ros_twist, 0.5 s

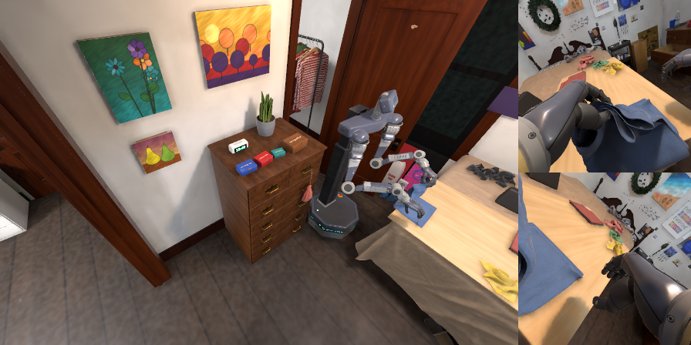R 585 -95 139, 28 12 -95, 88 37 31, 50, tips 15 14 124, 21 79 125, 4 79 125, -12 80 122, -27 82 109. L 516 142 216, 28 -35 -89, -95 -1 -30, 0, tips 17 -43 123, 27 -57 126, 4 -58 125, -13 -51 122, -28 -53 109. Base. Camera 694 -1477 1380, -59 41 -69, 57 82 0

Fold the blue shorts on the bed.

right_twist: {linear: {x: 0.000, y: 0.000, z: 0.000}, angular: {x: 0.00, y: 0.00, z: 0.00}}
right_gripper: {position: 0.050}
right_thumb: {thumb_x: 0.000, thumb_y: 0.000, thumb_z: 0.000}
right_index: {index_x: 0.000, index_y: 0.000, index_z: 0.000}
right_middle: {middle_x: 0.000, middle_y: 0.000, middle_z: 0.000}
right_ring: {ring_x: 0.000, ring_y: 0.000, ring_z: 0.000}
right_little: {little_x: 0.000, little_y: 0.000, little_z: 0.000}
left_twist: {linear: {x: 0.110, y: 0.004, z: -0.055}, angular: {x: -0.08, y: 0.33, z: -0.11}}
left_gripper: {position: 0.000}
left_thumb: {thumb_x: 0.000, thumb_y: 0.000, thumb_z: 0.000}
left_index: {index_x: 0.000, index_y: 0.000, index_z: 0.000}
left_middle: {middle_x: 0.000, middle_y: 0.000, middle_z: 0.000}
left_ring: {ring_x: 0.000, ring_y: 0.000, ring_z: 0.000}
left_little: {little_x: 0.000, little_y: 0.000, little_z: 0.000}
cmd_vel: {linear: {x: 0.000, y: 0.000}, angular: {z: 0.000}}
